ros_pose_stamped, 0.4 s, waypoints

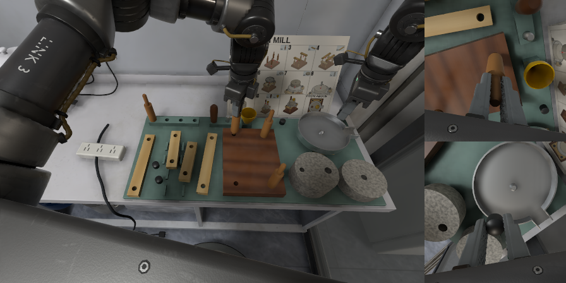R 589 -278 961, 0 1 -100, 94 -34 0, 22. L 558 28 934, 0 0 -100, 94 -33 0, 13. Base. Head 12 55. Camera 120 15 1378, 56 12 -82, 21 -98 0
right_pose: {position: {x: 0.5889, y: -0.2783, z: 0.9613}, orientation: {x: -0.818, y: -0.575, z: -0.002, w: 0.003}}
right_gripper: {position: 0.0219}
left_pose: {position: {x: 0.5579, y: 0.0280, z: 0.9340}, orientation: {x: -0.815, y: -0.580, z: 0.000, w: 0.001}}
left_gripper: {position: 0.0128}
base: {forward: 0.0000, left: 0.0000, turn_left: 0.000}
head: {pan: 0.211, tilt: 0.960}

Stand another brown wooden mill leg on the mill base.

right_pose: {position: {x: 0.5892, y: -0.2778, z: 0.9613}, orientation: {x: -0.819, y: -0.574, z: -0.001, w: 0.002}}
right_gripper: {position: 0.0000}
left_pose: {position: {x: 0.5583, y: 0.0278, z: 0.9273}, orientation: {x: -0.814, y: -0.581, z: 0.003, w: 0.002}}
left_gripper: {position: 0.0000}
base: {forward: 0.0002, left: 0.0000, turn_left: 0.001}
